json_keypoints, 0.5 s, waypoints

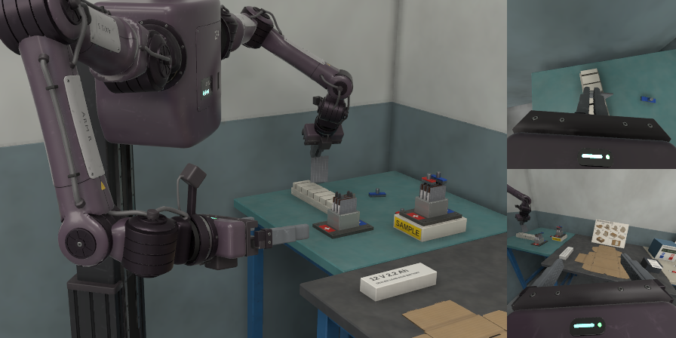R 342 -374 351, 61 78 -14, 79 -58 21, 110. L 250 706 164, -28 57 -77, 90 44 -1, 7. Base. Camera 532 -1297 732, -22 93 -29, 97 23 1
{"right": {"points": [269.3, -467.9, 367.6, 291.0, -336.5, 337.9, 393.6, -411.7, 364.6]}, "left": {"points": [284.2, 637.5, 256.6, 262.4, 711.8, 163.9, 238.2, 700.0, 164.1]}, "base": [0.0, 0.0, 0.000]}

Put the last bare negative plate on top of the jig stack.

{"right": {"points": [268.4, -468.7, 367.5, 290.1, -337.2, 337.9, 392.7, -412.5, 364.7]}, "left": {"points": [243.1, 590.3, 262.2, 282.3, 656.1, 169.2, 263.9, 663.9, 169.2]}, "base": [0.0, -0.1, 0.000]}
